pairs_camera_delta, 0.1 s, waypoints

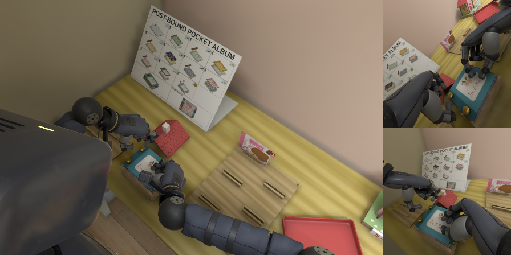R -110 131 905, -61 10 79, 54 -68 50, 9, tips 15 35 124, 23 58 126, 6 59 125, -10 40 66, -21 39 60. L -157 58 950, -1 60 80, -93 29 -23, 20, tips 16 -22 107, 17 -70 107, 6 -44 75, -10 -40 66, -21 -39 59. Base. Camera 896, 2 -60 -80

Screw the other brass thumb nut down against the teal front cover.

R: position x=+0 y=+4 z=+3 rotation rx=-0.7 ry=+0.0 rz=+0.5 grip=+1 thumb thumb_x=+0 thumb_y=+0 thumb_z=+0 index index_x=+0 index_y=+0 index_z=-1 middle middle_x=-1 middle_y=+1 middle_z=+1 ring ring_x=+0 ring_y=+0 ring_z=+0 little little_x=+0 little_y=+0 little_z=+0 | L: position x=+6 y=-1 z=+6 rotation rx=-0.3 ry=-1.1 rz=-0.4 grip=-1 thumb thumb_x=+0 thumb_y=+1 thumb_z=+0 index index_x=+0 index_y=+2 index_z=-1 middle middle_x=-1 middle_y=+0 middle_z=+0 ring ring_x=-1 ring_y=+0 ring_z=+0 little little_x=-1 little_y=+0 little_z=-1 | base forward=+0 left=+0 turn_left=-0.1
